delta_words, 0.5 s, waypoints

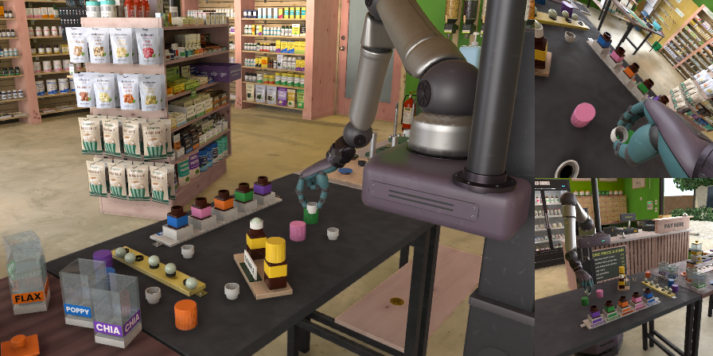R 128 506 1357, 0 100 0, -92 0 40, 24, tips 15 28 124, 24 67 125, 6 66 125, -10 41 58, -21 40 53. Base. Camera 582, 0 30 95, 100 0 0

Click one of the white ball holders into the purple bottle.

R left 64 up 46 away 93 cw 8 close 14t500506499i500496499m500497499r500501498l500502498 B500500500
